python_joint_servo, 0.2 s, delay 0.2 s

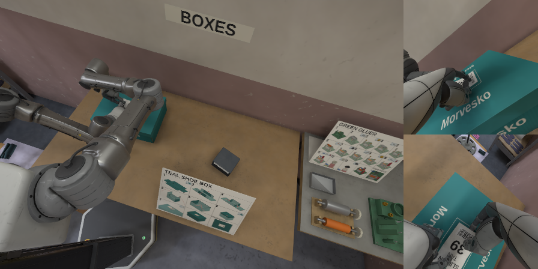R joints 67 33 -80 86 72 -79 -4, 623 -156 169, -17 -61 -77, 27 73 -63, 9, tips 16 33 134, 17 69 136, 7 47 80, -11 43 71. L joints 67 9 -107 93 7 -72 113, 533 -192 131, 22 -7 -97, -93 29 -23, 0, tips 27 -86 102, 31 -119 131, 5 -44 70, -11 -40 63. Torso joints 869. Base. Camera -40 -490 1062, 44 -11 -89, -7 -99 9
right.servo_j([1.168, 0.583, -1.392, 1.501, 1.251, -1.376, -0.072])
right.gripper.move(0.009)
right.move_thumb(0.016, 0.033, 0.134)
right.move_index(0.017, 0.069, 0.136)
right.move_middle(0.007, 0.047, 0.080)
right.move_ring(-0.011, 0.043, 0.071)
left.servo_j([1.176, 0.163, -1.859, 1.618, 0.127, -1.265, 1.973])
left.gripper.move(0.000)
left.move_thumb(0.027, -0.086, 0.102)
left.move_index(0.031, -0.119, 0.131)
left.move_middle(0.005, -0.044, 0.070)
left.move_ring(-0.011, -0.040, 0.063)
torso.move(0.869)
base.move(0.000, 0.000, 0.000)

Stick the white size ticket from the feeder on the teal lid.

right.servo_j([1.177, 0.545, -1.391, 1.461, 1.254, -1.379, -0.074])
right.move_thumb(0.015, 0.033, 0.134)
right.move_index(0.016, 0.069, 0.136)
right.move_ring(-0.011, 0.044, 0.072)
left.servo_j([1.178, 0.160, -1.858, 1.612, 0.158, -1.253, 1.957])
left.move_index(0.030, -0.106, 0.134)
left.move_middle(0.006, -0.043, 0.070)
